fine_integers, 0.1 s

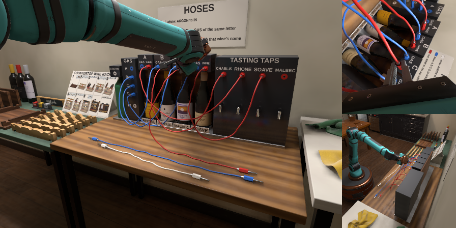R 943 -51 318, 79 47 -40, 1 65 76, 15. Camera 99 -403 427, 86 41 -32, 42 -91 -3
94334,-5141,31758,4740,20719,9556,1451

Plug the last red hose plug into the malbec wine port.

94777,-5208,31654,4842,20680,9533,0
